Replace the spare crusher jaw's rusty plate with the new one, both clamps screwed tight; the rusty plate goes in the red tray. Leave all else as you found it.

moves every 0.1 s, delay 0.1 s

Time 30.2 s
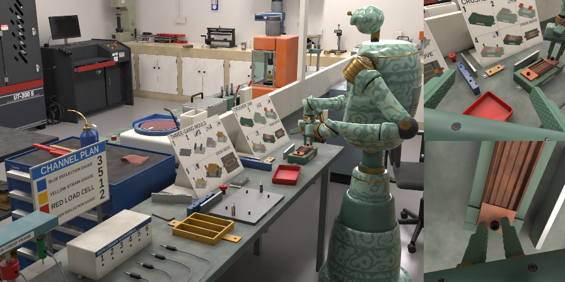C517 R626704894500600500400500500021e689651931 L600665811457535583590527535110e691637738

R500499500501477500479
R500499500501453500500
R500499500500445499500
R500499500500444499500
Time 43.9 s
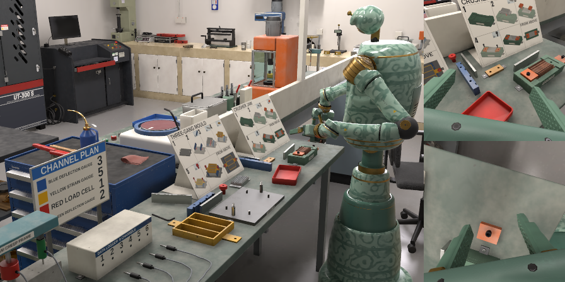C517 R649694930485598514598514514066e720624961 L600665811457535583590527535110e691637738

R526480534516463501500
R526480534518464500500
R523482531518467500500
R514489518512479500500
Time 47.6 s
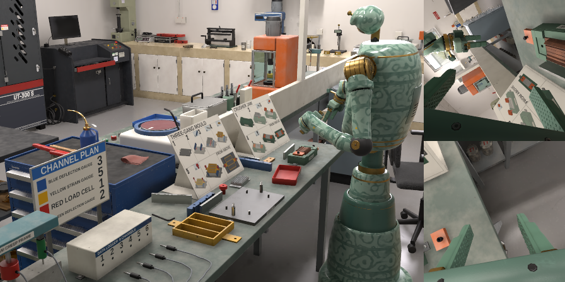C517 R663684948468590529567500574066e739606964 L628666869536533587415550516110e649662763

L522509516513538551500
L518511512514539549500e461499519
L515513508515540548500e461496518
L511516504515541547500e464494518
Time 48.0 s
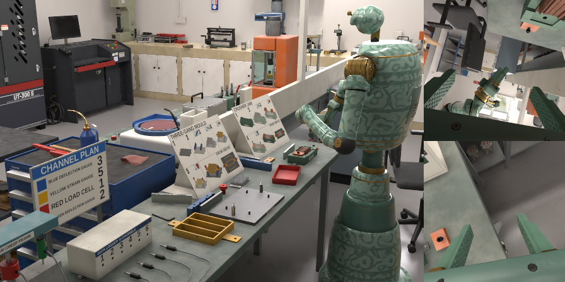C517 R663684948468591529567500574066e739606964 L636671875552550569431477568110e634662772

L506517501515542545500e466492518
L501518498514544542500e467490517
L496519495513544539500e468488516
L492519493511544536500e470487515
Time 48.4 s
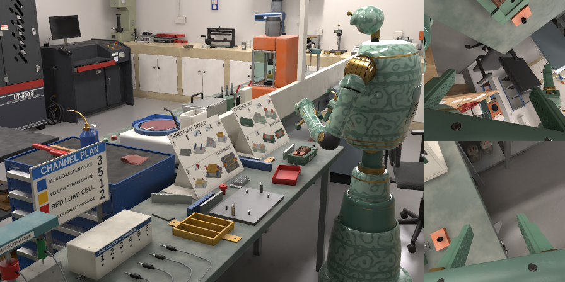C517 R663684948468590529567500574066e739606964 L637678875553569550501441581110e620658779

L488518492509544534500e472486515
L484516491508543531500e473485514
L481514490505541528500e475484512
L478513490503540525500e478484511
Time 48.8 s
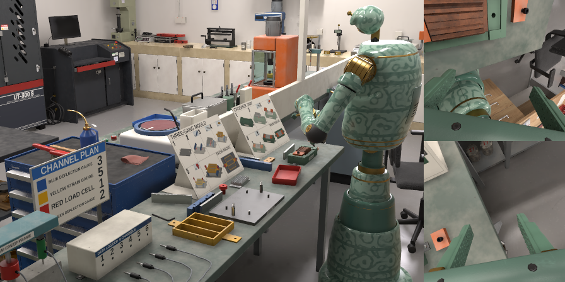C517 R663684948468591529567500574066e739606964 L632686872540587529573451547110e608652785

L476511490501538522500e480484510
L476509490500535519500e482485508
L476506490499532517500e484486507
L477504491498529515500e486487507
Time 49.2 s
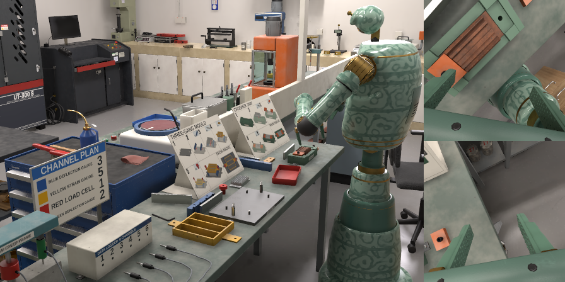C517 R663684948468590529567500574066e739606964 L621690868522597514598479496110e600645789

L478503492497525513500e488488506
L480503493496521511500e490489506
L484501494496518509500e492491505
L487500495497515507500e493493503
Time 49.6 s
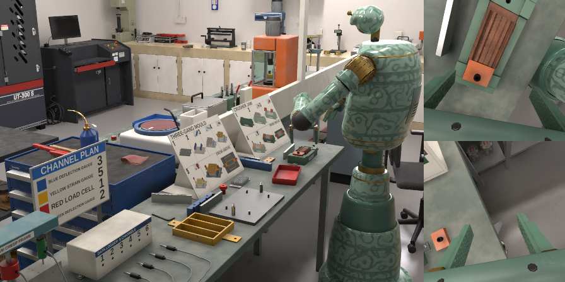C517 R663684948468590529567500574066e739605964 L612692864506600504592496461110e596641791

L490500496498510505500
L493500497498506503500
L497500499499503501500
hold
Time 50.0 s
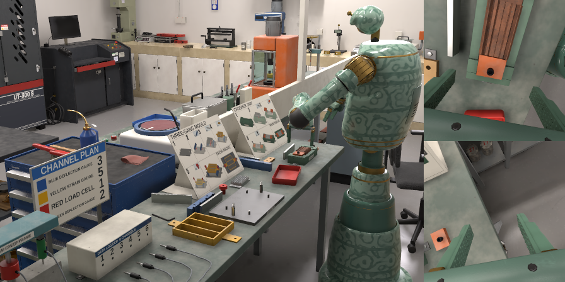C517 R663684948468590529567500574066e739606964 L608692863500600500586500449110e594639792

hold
hold
L499513501500501500460
L497526502500502500460
L498528502500501500460
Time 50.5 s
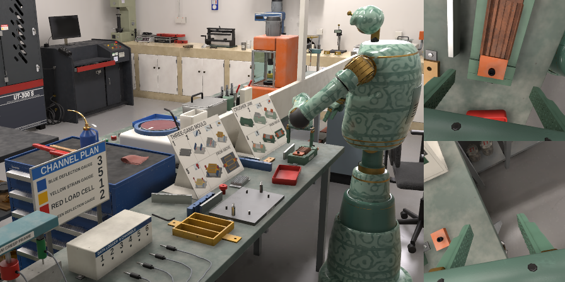C517 R663684948468590529567500574066e739606964 L608696863500600500585500448090e597642792

L499523501500501500460
L500513500500501500460
L500504499501500500483
hold
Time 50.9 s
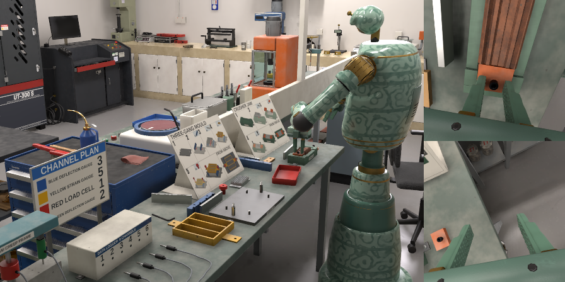C517 R663684948468590529567500574066e739606964 L607704864500600500585499447020e599644792

hold
L500499500500477501479
L500499500500453501500
L501499500500445500500
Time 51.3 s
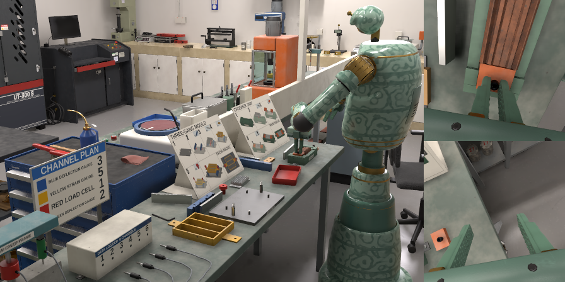C517 R663684948468591528567500574066e739606964 L607704864500600500595500468012e599645792

L501499500500445500500e508507500
L501499500500444500500
L501499500500444500500
L501499500500444500500
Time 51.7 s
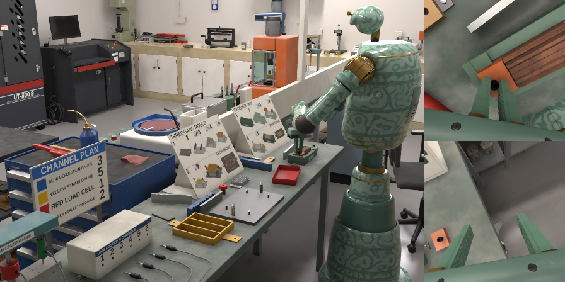C517 R663684948468591529567500574066e739606964 L607704864500600500582500558012e602647791

L501499500500444500500
L501499500500445500500e509508500
L501499501500445500500
L501499501500444500500
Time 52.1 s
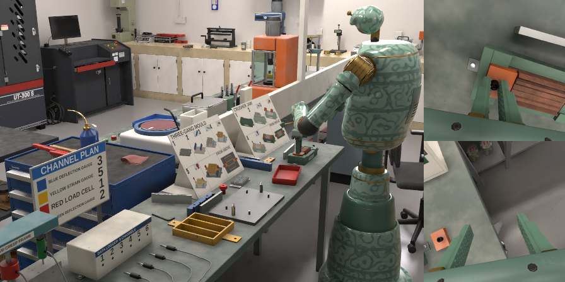C517 R663684948468591528567500574066e739606964 L607704864500600500522500598012e606650791

L501499501500444500500
L501499501500445500500e511508500
L501499501500445500500
L501499501500445500500
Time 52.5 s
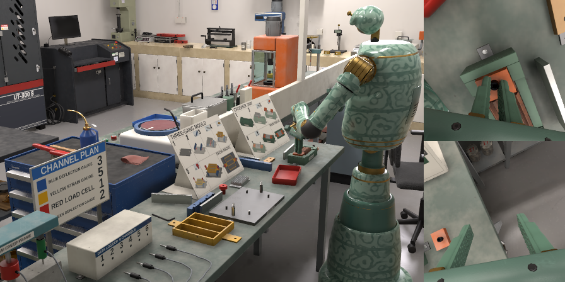C517 R663684948468591528567500574066e739606964 L607704863500600499434500575012e610653792

L501499501501444500500
L501499501501444500500e515508502
L501499501500445500500
L500499501500444500500
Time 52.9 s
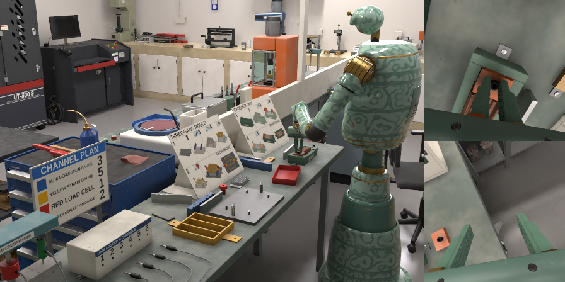C517 R663684948468590529567500574066e739605964 L607704863500600500401500512012e616656792

L500499501501444500500
L500498502501445500500
L500498502500445500500
L500498502500444500500e524509508
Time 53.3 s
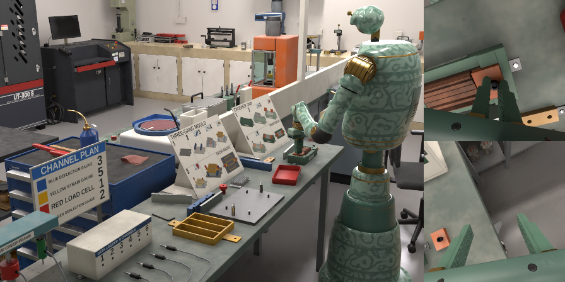C517 R663684948468590529567500574066e739606964 L607704863500600500425500434012e623660794

L500498502501444501500
L500498502501445501500
L500498502501444500500
L500498502501444500500
